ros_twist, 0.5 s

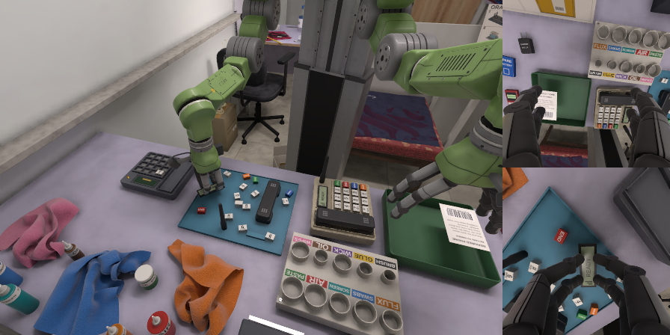R 493 -72 51, 0 0 -100, -40 -92 0, 12, tips 18 -10 147, 18 18 147, -18 18 147, -18 -12 147. L 393 430 217, 0 0 -100, 42 -91 0, 126, tips 18 74 147, 18 -74 147, -18 -74 147, -18 74 147. Base. Camera 805 339 579, -57 -47 -68, -61 79 -3

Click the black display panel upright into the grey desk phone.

right_twist: {linear: {x: 0.109, y: -0.229, z: 0.038}, angular: {x: 0.00, y: 0.00, z: -0.97}}
right_gripper: {position: 0.000}
right_thumb: {thumb_x: 0.000, thumb_y: 0.000, thumb_z: 0.000}
right_index: {index_x: 0.000, index_y: 0.000, index_z: 0.000}
right_middle: {middle_x: 0.000, middle_y: 0.000, middle_z: 0.000}
right_ring: {ring_x: 0.000, ring_y: 0.000, ring_z: 0.000}
left_twist: {linear: {x: 0.000, y: -0.001, z: 0.000}, angular: {x: 0.00, y: 0.00, z: 0.00}}
left_gripper: {position: 0.126}
left_thumb: {thumb_x: 0.000, thumb_y: 0.000, thumb_z: 0.000}
left_index: {index_x: 0.000, index_y: 0.000, index_z: 0.000}
left_middle: {middle_x: 0.000, middle_y: 0.000, middle_z: 0.000}
left_ring: {ring_x: 0.000, ring_y: 0.000, ring_z: 0.000}
cmd_vel: {linear: {x: 0.000, y: 0.000}, angular: {z: 0.000}}
